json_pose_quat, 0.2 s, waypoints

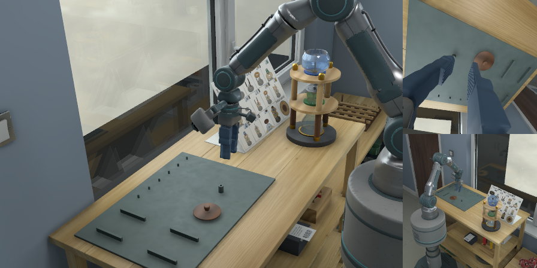R 527 140 181, -1 13 -99, -14 98 13, 30. Base. Camera -195 1255 946, 52 -72 -46, -82 -57 -4
{"arm": {"position": [0.527, 0.140, 0.181], "rotation": [0.001, 0.068, -0.995, -0.067], "gripper": 0.030}, "base": [0.000, 0.000, 0.000]}

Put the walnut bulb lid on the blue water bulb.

{"arm": {"position": [0.534, 0.198, 0.155], "rotation": [0.001, 0.068, -0.995, -0.079]}}
